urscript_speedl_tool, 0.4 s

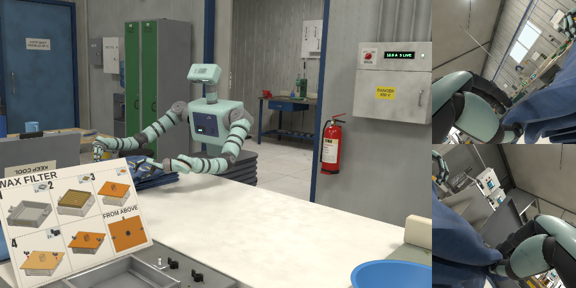R -567 492 1998, 7 68 -73, 6 -74 -67, 1, tips 13 29 106, 19 42 106, 5 43 106. L -322 488 1779, -73 68 -2, 68 73 1, 24, tips 13 -21 104, 18 -58 105, 3 -58 105. Base. Camera 1386, 1 19 98, 100 -3 0

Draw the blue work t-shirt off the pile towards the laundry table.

speedl(in_tool([0.000, 0.000, 0.000, 0.00, 0.00, 0.00]), a=5) # right
rq_move(255) # right
set_thumb([0.000, 0.000, 0.000]) # right
set_index([0.000, 0.000, 0.000]) # right
set_middle([0.000, 0.000, 0.000]) # right
speedl(in_tool([0.014, 0.008, 0.008, 0.00, 0.00, 0.00]), a=5) # left
rq_move(208) # left
set_thumb([0.000, -0.005, 0.000]) # left
set_index([0.000, 0.010, 0.000]) # left
set_middle([0.000, 0.014, 0.000]) # left
set_base([0.000, 0.000, 0.000])
